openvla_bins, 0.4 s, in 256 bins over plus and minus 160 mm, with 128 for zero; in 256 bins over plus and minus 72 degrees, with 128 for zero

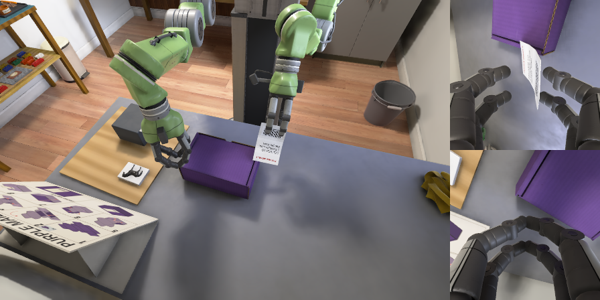R -125 23 595, 14 69 71, 97 -25 6, 0, tips 19 -3 145, 18 6 145, -18 5 146, -18 -5 146. L 139 -62 636, -11 92 38, 16 -36 92, 39, tips 18 29 145, 18 -26 145, -18 -26 145, -18 26 145. Base. Camera 645, -4 -59 -81

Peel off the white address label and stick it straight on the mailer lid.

128 128 128 128 128 128 0 128 111 137 128 151 144 128 151 145 128 105 145 129 126 133 130 127 127 72 128 126 128 128 130 128 128 130 128 128 126 128 128 128 128
